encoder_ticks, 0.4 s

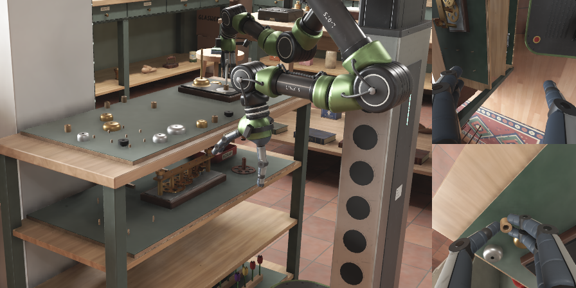R joints 22 31 75 -13 -68 -161, 663 -476 52, 0 0 -100, -77 64 0, 9, tips 0 -13 144, 12 14 146, -12 12 146. L joints -3 -51 143 0 -108 0, 176 216 -8, 39 -2 -92, -92 5 -39, 126, tips 0 75 145, 12 -74 147, -12 -74 147. Torso joints 577. Base. Camera -638 1573 565, 52 -80 -31, -83 -55 3
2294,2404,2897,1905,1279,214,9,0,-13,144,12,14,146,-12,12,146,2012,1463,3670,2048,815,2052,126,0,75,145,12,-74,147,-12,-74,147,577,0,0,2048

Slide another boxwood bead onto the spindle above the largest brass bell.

2233,2411,3058,1916,1116,176,0,0,-11,143,12,10,145,-12,11,146,2012,1463,3670,2048,815,2051,126,0,75,145,12,-74,147,-12,-74,147,577,0,0,2048
